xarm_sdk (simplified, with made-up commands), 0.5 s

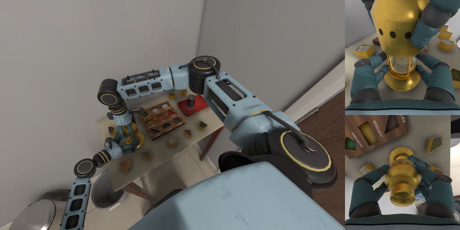R 477 -34 123, 0 0 -100, -92 39 0, 49, tips 19 -33 130, 19 33 131, -19 35 131, -19 -36 131. L 476 -25 49, 34 -90 -27, -94 -35 0, 44, tips 19 30 130, 19 -30 131, -19 -38 131, -19 38 131. Base. Head -33 50. Camera 118 -42 589, 53 -35 -77, -54 -84 0
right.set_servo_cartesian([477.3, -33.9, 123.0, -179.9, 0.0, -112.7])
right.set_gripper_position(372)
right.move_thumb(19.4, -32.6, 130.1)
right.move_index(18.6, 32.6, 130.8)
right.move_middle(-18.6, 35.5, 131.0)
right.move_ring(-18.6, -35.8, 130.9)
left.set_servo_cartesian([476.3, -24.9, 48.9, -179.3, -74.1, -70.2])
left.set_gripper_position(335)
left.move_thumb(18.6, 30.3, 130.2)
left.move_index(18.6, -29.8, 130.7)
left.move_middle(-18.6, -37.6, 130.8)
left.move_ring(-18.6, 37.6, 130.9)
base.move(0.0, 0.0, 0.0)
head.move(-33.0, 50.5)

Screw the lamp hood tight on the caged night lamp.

right.set_servo_cartesian([477.2, -34.2, 123.1, -180.2, 0.0, -178.5])
right.set_gripper_position(260)
right.move_thumb(18.6, -9.1, 123.1)
right.move_index(18.6, -4.6, 117.0)
right.move_middle(-18.6, -6.5, 115.0)
right.move_ring(-18.6, 4.8, 116.2)
left.set_servo_cartesian([475.8, -23.7, 48.3, -179.5, -74.4, -69.9])
left.set_gripper_position(224)
left.move_thumb(18.5, 9.2, 124.1)
left.move_index(18.6, 5.7, 116.0)
left.move_middle(-18.6, 6.1, 115.0)
left.move_ring(-18.6, -6.4, 115.2)
base.move(-0.1, -0.2, 0.0)
